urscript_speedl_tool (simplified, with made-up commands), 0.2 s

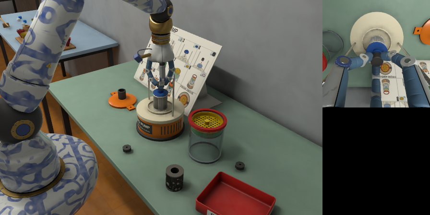R 0 479 923, 0 100 0, -11 0 99, 18, tips 0 -16 145, 16 9 146, -16 8 146. Base. Camera 665, 0 53 85, 100 0 0

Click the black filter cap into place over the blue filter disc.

speedl(in_tool([-0.001, 0.001, 0.022, 0.00, 0.00, 0.00]), a=5)
rq_move(249)
set_thumb([0.000, 0.000, 0.000])
set_index([0.000, 0.000, 0.000])
set_middle([0.000, 0.000, 0.000])
set_base([0.000, 0.000, 0.00])
